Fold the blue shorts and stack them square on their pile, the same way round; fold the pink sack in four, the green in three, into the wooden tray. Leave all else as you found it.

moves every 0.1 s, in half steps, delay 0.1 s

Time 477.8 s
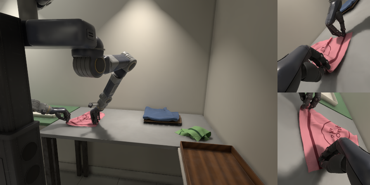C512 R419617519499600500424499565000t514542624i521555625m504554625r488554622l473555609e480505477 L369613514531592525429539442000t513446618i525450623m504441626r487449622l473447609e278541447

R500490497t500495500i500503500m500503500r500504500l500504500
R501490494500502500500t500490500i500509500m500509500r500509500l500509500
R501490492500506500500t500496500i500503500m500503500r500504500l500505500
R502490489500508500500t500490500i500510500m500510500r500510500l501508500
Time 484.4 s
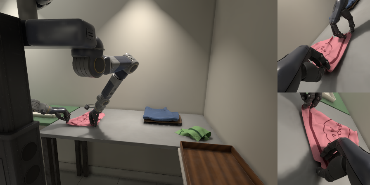C512 R418619514500600500432500573026t515527624i521567625m504567625r487564622l472566609e483508476 L369613514531592525429539442000t513446618i525450623m504441626r487449622l473447609e278541447

R500504497t502518495i499491498
Rt502519493i500490498m500495499r500499500
Rt501512496m500496499r500498500l500498500
R503504498t500505499m500497500r500498500l500497500
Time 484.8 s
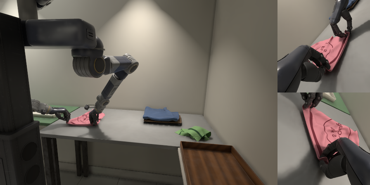C512 R418619514500600500432500573001t517545620i521559623m504561623r487562621l472564609e483508476 L369613514531592525429539442000t513446618i525450623m504441626r487449622l473447609e278541447

Rt500501501i500497500r500497500l500497500
Rt499498501i500498500m500500501r500497500l500497500
Rt499496502i500499501r500497500
R502506496t499496502
Rt500494502i500502501m500501501r500502500l500501500
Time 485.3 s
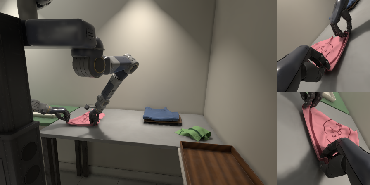C512 R418619514499600500432499573003t516541622i521558624m504560624r487558621l472560609e483509476 L369613514531592525429540442000t513446618i525450623m504441626r487449622l473447609e278541447

Rt500495502i500503501m500502501r500499500l500499500
Rt500501500i500501501m500500501
Rt501508498i500497500m500499500
R502506496t501516494i499493498m500496499r500499500l500499500
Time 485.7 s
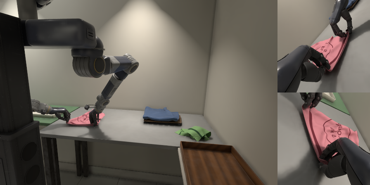C512 R418619514499600501432499573005t516539623i521558624m504560624r487557622l472559609e483509476 L369613514531592525429540442000t513446618i525450623m504441626r487449622l473447609e278541447

Rt503523489i499488495m500493497r500499500l500498500
Rm500494498r500498500
R503504498t503524487i500485494m500494498
Rt504525486i500484494
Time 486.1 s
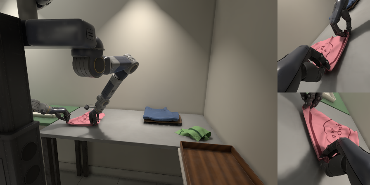C512 R418619514499600500432499573000t516545621i521557624m504556623r487556622l472558609e483508476 L369613514531592525429540442000t513446618i525450623m504441626r487449622l473447609e278541447

Rt504525486m501494498l501499500
R501506494t504524487i498483493r500499500
Ri497483493l500498500
R501504494m500494497r500498500
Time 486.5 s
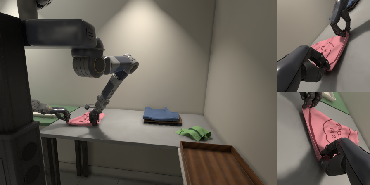C512 R418619514500600501432499573000t516550620i523556624m505555623r487554622l473556609e483508476 L369613514531592525429540442000t513446618i525450623m504441626r487449622l473447609e278541447

Rt504523486i497483493
Rm500493497l500499500
hold
Ri496483493
Rr500499500
R502500496501500502500 L502494499
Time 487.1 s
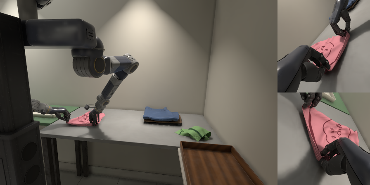C512 R418619514499600501432499573000t516550620i524555624m504554623r487552622l472555609e483508476 L369613514531592525429539442000t513446618i525450623m504441626r487449622l473447609e278541447

R504490495504500502500t503523486l500499500 L503488500
R504476495508502507500 L501478502
R505460494510502510500i495482492 L502468503500498500500
R505448494514502512500 L505458504502498499500
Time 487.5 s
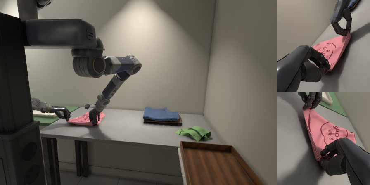C512 R419614513495600505433493574000t515550620i522556625m504554623r487552621l472554609e490510471 L369609515531592525429539442000t513446618i525450623m504441626r487449622l473447609e277537448

R505436494517504513500t505523486 L505448504502496499500
R507430492516504515500 L504442505503496498500
R508430494515504514500m502494498 L505438506503496498500
R508430494514506512500 L505436506504496495500
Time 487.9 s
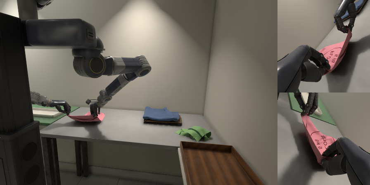C512 R420600513485597517437477574000t514550620i518557625m503554623r487552621l472554609e503511460 L370597517531591527431542440000t513446618i525450623m504441626r487449622l473447609e275530450

R508430494514506512500e537496453 L505434506505496494500
R508430494514506512500e535496452 L505432506505494494500
R508430494515506511500e528494457 L506430505506494495500
R508430494515506511500t506524486e525498457 L505430504508494494500
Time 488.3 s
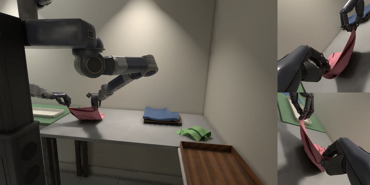C512 R421582512478593530443462573000t514550620i518557625m504554624r487552621l472554609e511509450 L371580519534588533436547439000t513446618i525450623m504441626r487449622l473447609e273523449

R508432494513506511500m501493497 L506430501507496492500
R508430494513506511500 L504430499507496492500
R507430492513506511500 L504432499507496492500
R505430494513506508500 L503432498507496492500
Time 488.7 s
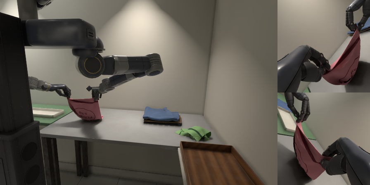C512 R423567512472587540450452572000t514550620i518557625m504554624r487552621l472554609e516508441 L373565519538584539441554440000t513446618i526450623m504441626r487449622l473447609e272518447

R505430494513504508500 L505430496507496492500
R505430494513504508500 L505430496507494492500
R505432494511506509500e509486471 L505430496508494494500
R505432494511506509500e505480476 L505430496508496494500
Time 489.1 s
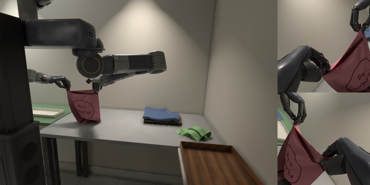C512 R423553511470582548455443569000t514550620i518557625m504554624r487552621l472554609e518505434 L373551519540581544445559441000t513446618i526450623m504441626r487449622l473447609e270512445

R504430492513506508500 L505428496507498492500
R504434492512506506500 L504434495507496492500e497470492
R504446492509506506500 L504446495508496494500e499478496
R502456496508504504500 L503456498506498495500e500486497
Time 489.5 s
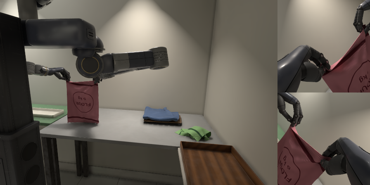C512 R424539510468577555461436566000t513550620i518557625m504554624r487552621l472554609e519500429 L375537519542576549450565443000t513446618i525450623m504441626r487449622l473447609e270505444

R503468498505502504500 L503466498505498496500e499488498
R500480497504502502500 L500478497e498494497
L500490497502500499500e499502498
R498498497501500502500 Le501504502
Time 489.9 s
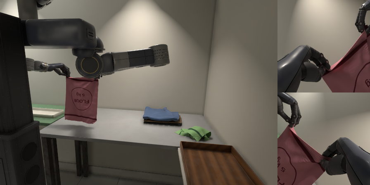C512 R425534510468575558463434565000t513550620i518557625m504554624r487552621l472554609e519498428 L375532519543575551451567444000t513446618i525450623m504441626r487449622l473447609e270503443

hold
hold
hold
L499500498
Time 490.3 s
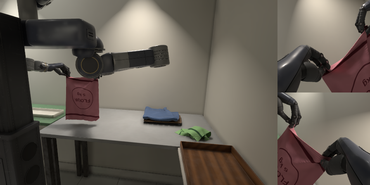C512 R424534510467574558464433565000t513549620i518557625m504554624r487552621l472554609e519499428 L375532519543574551451567444000t513446618i525450623m504441626r487449622l473447609e270503443

hold
hold
hold
hold
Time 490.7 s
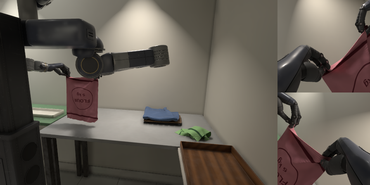C512 R424534510467575558464433565000t513549620i518557625m504554624r487552621l472554609e519499428 L375532519543574551451567444000t513446618i525450623m504441626r487449622l473447609e270503443

hold
hold
hold
hold
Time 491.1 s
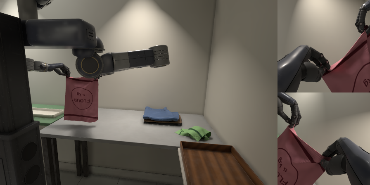C512 R424534510467575558464433565000t513549620i518557625m504554624r487552621l472554609e519499428 L375532519543574551451567444000t513446618i525450623m504441626r487449622l473447609e270503443

hold
hold
hold
hold
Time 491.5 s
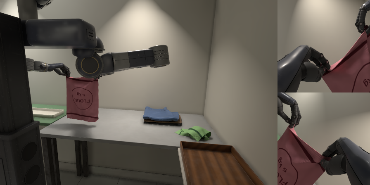C512 R424534510467575558464433565000t513549620i518557625m504554624r487552621l472554609e519499428 L375532519543574551451567444000t513446618i525450623m504441626r487449622l473447609e270503443

hold
hold
hold
hold
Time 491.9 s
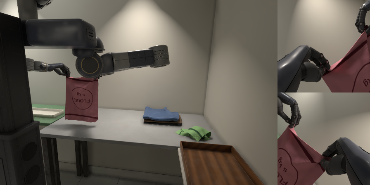C512 R424534510467575558464433565000t513549620i518557625m504554624r487552621l472554609e519499428 L375532519543574551451567444000t513446618i525450623m504441626r487449622l473447609e270503443

hold
hold
hold
hold
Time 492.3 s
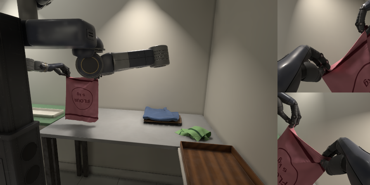C512 R424534510467575558464433565000t513549620i518557625m504554624r487552621l472554609e519499428 L375532519543574551451567444000t513446618i525450623m504441626r487449622l473447609e270503443

hold
hold
hold
hold
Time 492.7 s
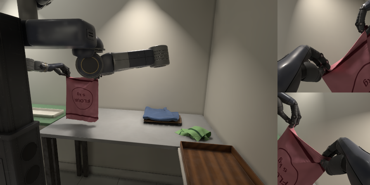C512 R424534510467575558464433565000t513549620i518557625m504554624r487552621l472554609e519499428 L375532519543574551451567444000t513446618i525450623m504441626r487449622l473447609e270503443

hold
hold
hold
hold
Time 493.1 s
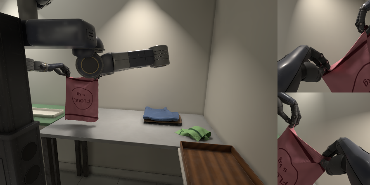C512 R424534510467575558464433565000t513549620i518557625m504554624r487552621l472554609e519499428 L375532519543574551451567444000t513446618i525450623m504441626r487449622l473447609e270503443

hold
hold
B495502494
B484508481
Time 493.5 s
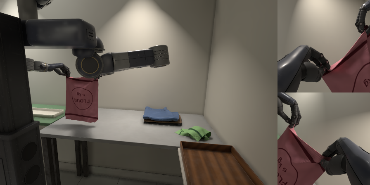C512 R425535510468575558464433565000t513549620i518557625m504554624r487552621l472554609e519499426 L375532519544575550451567444000t513446618i525450623m504441626r487449622l473447609e270503443

B470515464
Ri502480491 B459520450
B453524442
B451525440
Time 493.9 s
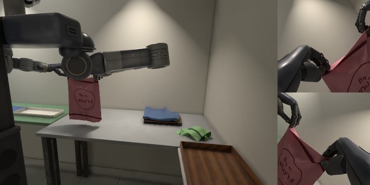C512 R429534485477574563475433570000t514550620i517558625m503554624r487552621l472554609e511499393 L382532502551574543442567453000t513446618i525450623m504441626r487449622l473447609e266503445

B453524444
Lt506481488 B461520452
B472514465
L504502505 B486507482
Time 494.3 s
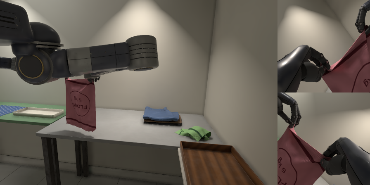C512 R429534467486574565484433572000t514550620i517559625m504554624r487552621l472554609e497499361 L384532489556574536437567460000t513446618i525450623m504441626r487449622l473447609e263503448

hold
hold
R507502502
hold
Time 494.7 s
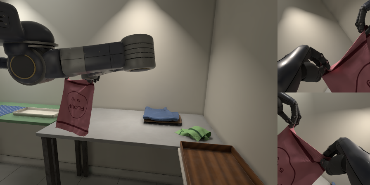C512 R431535467486575565484433573000t514550620i517559625m504554624r487552621l472554609e496499360 L386533490556575535437566460000t513446618i525450623m504441626r487449622l473447609e263503448

hold
hold
hold
hold
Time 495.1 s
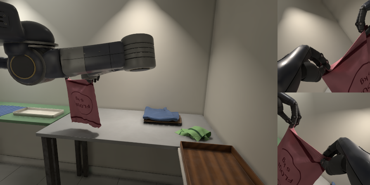C512 R429534466486574565484433573000t514550620i517559625m504554624r487552621l472554609e496499359 L385532489556574536437567461000t513446618i525450623m504441626r487449622l473447609e262503448

hold
hold
hold
hold
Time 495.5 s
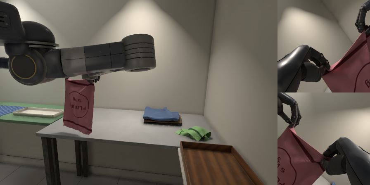C512 R430534466486574565484433573000t514550620i517559625m504554624r487552621l472554609e496499359 L385532490556574536437567461000t513446618i525450623m504441626r487449622l473447609e263503448

R496498495 L498498497
R495500496500502500500 L496500498500502500500
R491500494500504500500 L493500498
R489500491500504500500 L492502499500502500500
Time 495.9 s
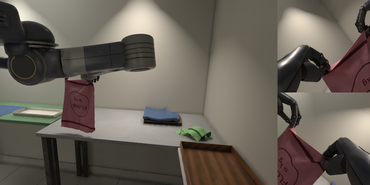C512 R429534466487574565485433573000t514550620i517559625m504554624r487552621l472554609e496499360 L384532489557575535437567461000t513446618i525450623m504441626r487449622l473447609e262503447

R486500491500506500500 L489502498500504500500
R483500490500506500500 L486502498500504500500
R482500489500506500500 L486502498500504500500
R482500489500506500500 L488502497500506500500
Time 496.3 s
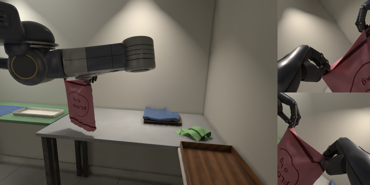C512 R425535464489575566488433574000t514550620i517559625m504554624r487552621l472554609e496500364 L382533489558574534435567463000t513446618i525450623m504441626r487449622l473447609e260502444

R483500490500506500500 L489502498500506500500
R483502490500506500500 L489502498500504500500
R482502489500506500500 L486502498500504500500
R482500489500508500500 L486502498500504500500
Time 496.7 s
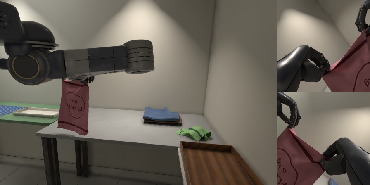C512 R421535462493575566492433574000t514550620i517559625m504554624r487552621l472554609e496502371 L379534489559575531434567465000t513446618i525450623m504441626r487449622l473447609e259501440

R483500490500508500500 L488502497500504500500
R482500489500506500500e496506538 L489504498500504500500
R482500489500506500500e493504542 L489504498500506500500
R483500490502506499500e492508543 L488502497
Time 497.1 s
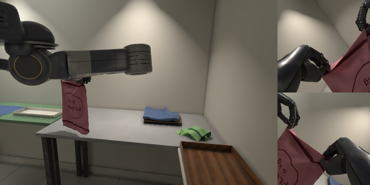C512 R418535460495575566495433574000t514550620i517559625m504554624r487552621l472554609e495503379 L377535489560575529433567467000t513446618i525450623m504441626r487449622l473447609e258500438

R483502490502506499500e489514545 L486502498500504500500
R482502489500506500500e489514545 L488502497500506500500
R482500489500506500500e485510548 L489502498
R483500490500506500500 L489502498500504500500
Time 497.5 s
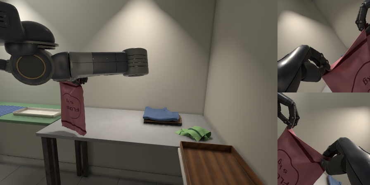C512 R414536458498574567498433574000t514550620i517559625m504554624r487552621l472554609e493506389 L374535489561575527432567469000t513446618i525450623m504441626r487449622l473447609e257499435

R483500490500508500500 L486502498500506500500
R483500487500508500500 L486502498
R485500489 L490500497500504500500
R489500491500504500500 L493500498
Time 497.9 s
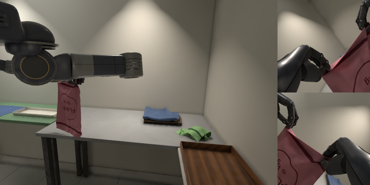C512 R411536457502574567502433574000t514550620i517559625m504554624r487552621l472554609e488509399 L372536489562575525431567472000t513446618i525450623m504441626r487449622l473447609e257498433

R492500493500504500500 L494500499500502500500
R494500495 L496500498
R496500495500502500500
hold
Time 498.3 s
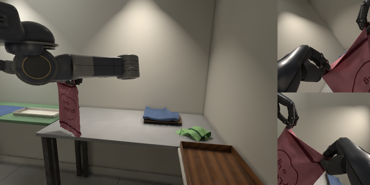C512 R410536456503574567503433574000t514550620i517559625m504554624r487552621l472554609e486510404 L371536489562575524431567472000t513446618i525450623m504441626r487449622l473447609e256498432

hold
hold
hold
hold
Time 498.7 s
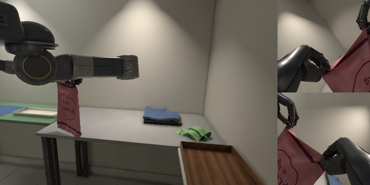C512 R409536456503574567503433574000t514550620i517559625m504554624r487552621l472554609e486511404 L371536489562575524431567472000t513446618i525450623m504441626r487449622l473447609e256498432

hold
hold
hold
hold
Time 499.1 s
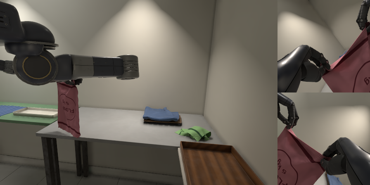C512 R409536456503574567503433574000t514550620i517559625m504554624r487552621l472554609e486511404 L371536489562575524431567472000t513446618i525450623m504441626r487449622l473447609e256498432

hold
hold
hold
hold
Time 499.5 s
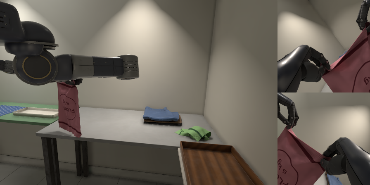C512 R409536456503574567503433574000t514550620i517559625m504554624r487552621l472554609e486510404 L371536489562575524431567472000t513446618i525450623m504441626r487449622l473447609e256498432

hold
hold
hold
hold
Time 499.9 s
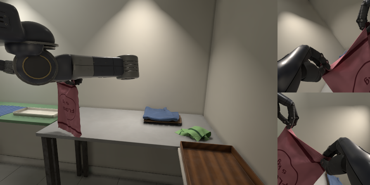C512 R409536456503574567503433574000t514550620i517559625m504554624r487552621l472554609e486510404 L371536489562575524431567472000t513446618i525450623m504441626r487449622l473447609e256498432

hold
hold
hold
hold
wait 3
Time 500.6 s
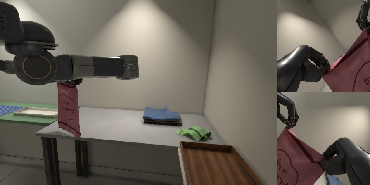C512 R409536456503574567503433574000t514550620i517559625m504554624r487552621l472554609e486511404 L371536489562575524431567472000t513446618i525450623m504441626r487449622l473447609e256498432

hold
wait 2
R502504499 L502504499
R506510501 L503512500502502499500
R508516504 L505516504
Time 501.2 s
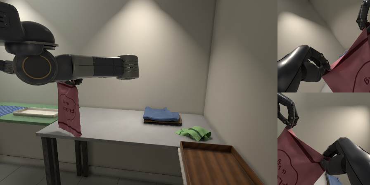C512 R410537456503574567503433574000t514550620i517559625m504554624r487552621l472554609e486511403 L371537489562574524431567472000t513446618i525450623m504441626r487449622l473447609e256499433

R510518507 L509518509
R517518513e511496477 L515516514
R523516521e516486471 L520514520
R526512526 L523512525
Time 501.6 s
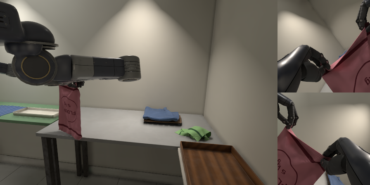C512 R413541460503574567503433574000t514550620i517559625m504554624r487552621l472554609e489510398 L374541493563574524431567473000t513446618i525450623m504441626r487449622l473447609e258504439

R526512526 L526512528
R525514524 L526514526
R524516522 L524518522
R521520522e505500484 L521520522
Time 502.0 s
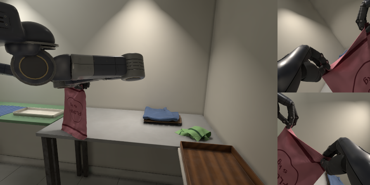C512 R418544465503574567503433574000t514550620i517559625m504554624r487552621l472554609e491510392 L379544498563574524431567473000t513446618i525450623m504441626r487449622l473447609e262508447

R521522522e505500486 L519520523
R521522522e507506485 L519522523
R523522521e502508489 L520524520
R521522519 L521522519
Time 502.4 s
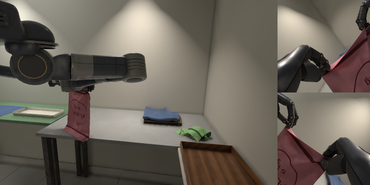C512 R423549471503574567503433574000t514550620i517559625m504554624r487552621l472554609e492511390 L384549504563574524431567473000t513446618i525450623m504441626r487449622l473447609e266513453

R520524520 L520522520
R520524520 L520524520
R519524519 L520526520
R519526519e500510497 L519524519
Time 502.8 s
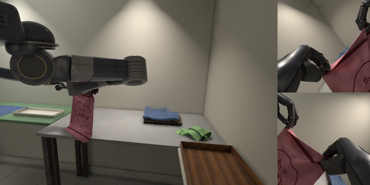C512 R427555476503574567503433574000t514550620i517559625m504554624r487552621l472554609e493514388 L388555509563574524431567473000t513446618i525450623m504441626r487449622l473447609e270519459

R520526520e498508501 L517524520
R519524519 L517526520
R519526519 L519526519
R521526519 L520524520
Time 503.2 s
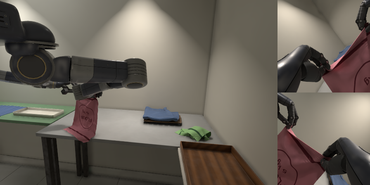C512 R432562482503574567503433574000t514550620i517559625m504554624r487552621l472554609e493517387 L393562514563574524431567473000t513446618i525450623m504441626r487449622l473447609e275524462

R521524519 L520524520
R519526519e498514501 L519524519
R519526519e496512505 L519526519
R519526519e497516502 L517528520
